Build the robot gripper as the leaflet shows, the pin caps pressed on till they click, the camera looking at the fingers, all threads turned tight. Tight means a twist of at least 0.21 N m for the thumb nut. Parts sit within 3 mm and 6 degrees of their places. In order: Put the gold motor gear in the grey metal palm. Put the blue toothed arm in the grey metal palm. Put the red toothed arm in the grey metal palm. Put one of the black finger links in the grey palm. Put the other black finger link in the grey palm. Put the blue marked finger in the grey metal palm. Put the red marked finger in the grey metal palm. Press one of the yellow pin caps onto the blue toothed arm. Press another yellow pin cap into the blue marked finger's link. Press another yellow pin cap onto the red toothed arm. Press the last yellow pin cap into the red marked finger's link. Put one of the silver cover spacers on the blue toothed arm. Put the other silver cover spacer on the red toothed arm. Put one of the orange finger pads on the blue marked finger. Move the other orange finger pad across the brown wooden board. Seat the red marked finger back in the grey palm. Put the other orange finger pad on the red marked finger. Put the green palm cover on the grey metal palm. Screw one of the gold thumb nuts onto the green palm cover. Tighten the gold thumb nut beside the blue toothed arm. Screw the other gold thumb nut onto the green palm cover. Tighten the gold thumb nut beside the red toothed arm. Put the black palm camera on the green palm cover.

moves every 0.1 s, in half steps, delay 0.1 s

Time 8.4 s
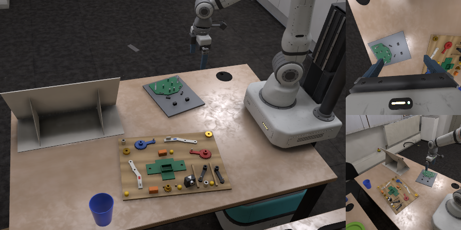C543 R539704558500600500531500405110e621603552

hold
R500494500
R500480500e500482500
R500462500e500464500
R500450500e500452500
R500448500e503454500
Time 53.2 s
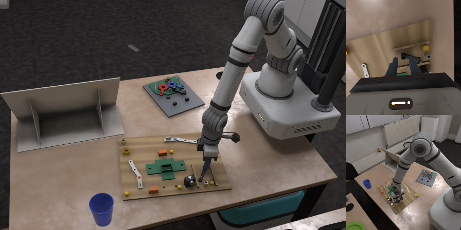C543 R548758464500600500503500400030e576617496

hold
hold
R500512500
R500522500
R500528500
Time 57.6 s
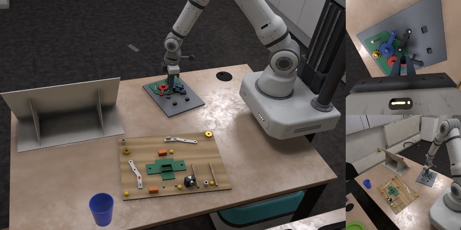C543 R513754578500600500523500403014e557614567

hold
R500500500
R500502500
R500504500500500497500
R500508500
R500510500
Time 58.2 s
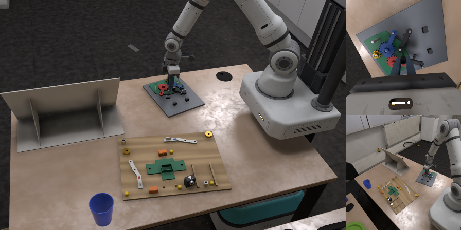C543 R513755578500600500523500403014e557615567

R503510500
R500510500
R500512500
R500516500
R500518500
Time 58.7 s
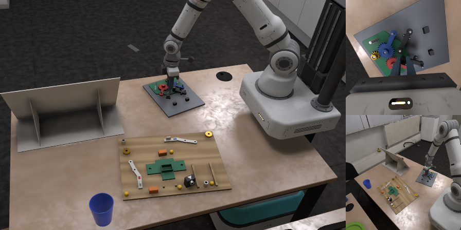C543 R513757578501600500523500403014e555617567

R500518500
R500516500
R500512500
hold
hold
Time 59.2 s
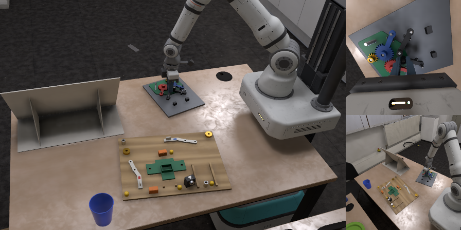C543 R513761578501600500523500403014e552620568

hold
R501500501500500500510
R501500501500500500509
hold
R500500500
R500492500
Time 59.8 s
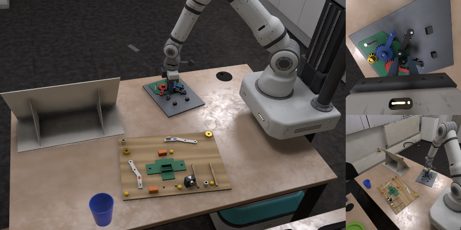C543 R513762578501600500523500403023e552620568

R500474500
R502462493500502500505
R502462482
R507476456500506500500
R511488426500510500500
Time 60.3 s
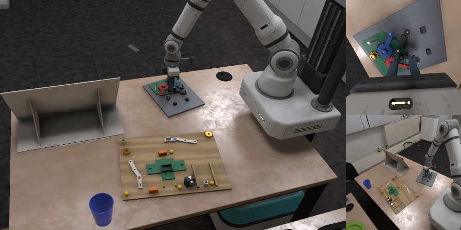C543 R513755575500600500522500403028e556615566

R518494398500516500500
R518498382500520500500
R521500376500520500500
R519500375500520500500
R521498374499520501500
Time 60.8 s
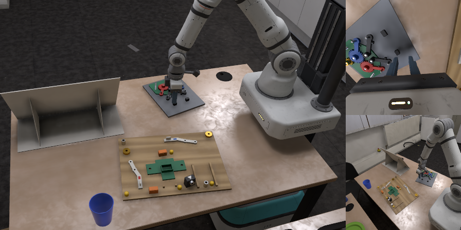C543 R518754549500600501508501400028e557612551

R521498374497522500500
R521500374497522500500
R518500373497522500500
R518504379499520501500
R516508389500520500500
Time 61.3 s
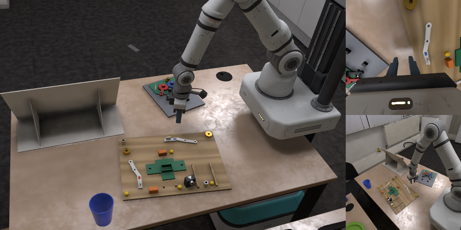C543 R523754517500600500489500401028e560611531

R513516413500516500500
R509522444497512500500
R504522472497508500500
hold
hold
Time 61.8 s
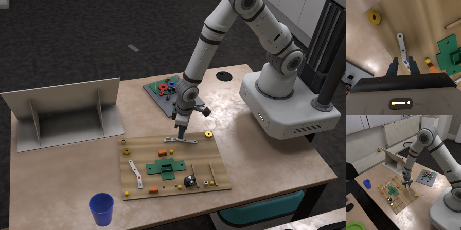C543 R525758501500600500478500402028e561615519

hold
R500514503
R500528503
R500534500
R500528500500498500500
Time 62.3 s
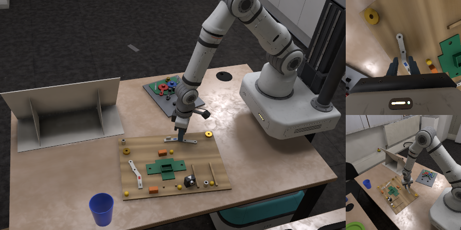C543 R525762501500600500478500402028e559617518

R500522500
R500514500
R500506500
hold
R500500500500500500472
hold
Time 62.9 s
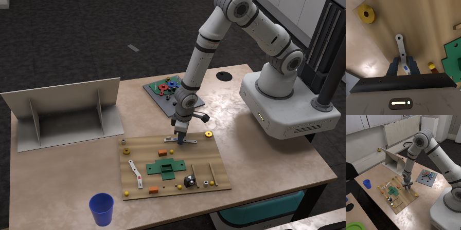C543 R525766501500600500479500402028e556621516

hold
hold
hold
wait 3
R501480501500498500500
R500458506500492500500
